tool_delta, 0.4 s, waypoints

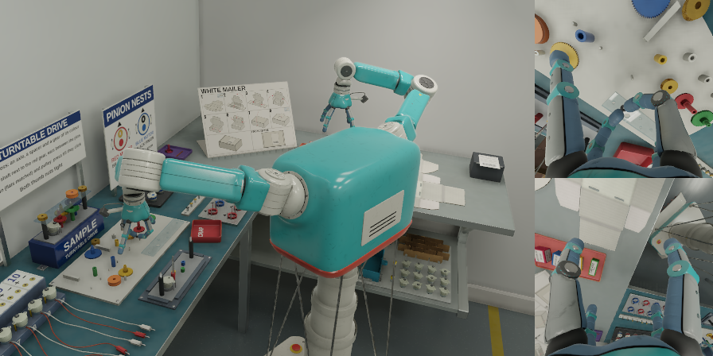R 292 682 1756, -1 100 -1, -71 -1 -70, 126, tips 0 -73 123, 72 0 123, 0 72 123, -72 0 123. L -350 873 1255, 0 100 0, -94 0 35, 6, tips 0 10 111, 87 0 116, 0 -9 111, -86 0 117. Base. Camera 925, 2 46 89, 100 -5 0

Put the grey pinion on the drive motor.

R500500500 L566398479501500554494t500498498i500500500m500505497r500500500 B500500500
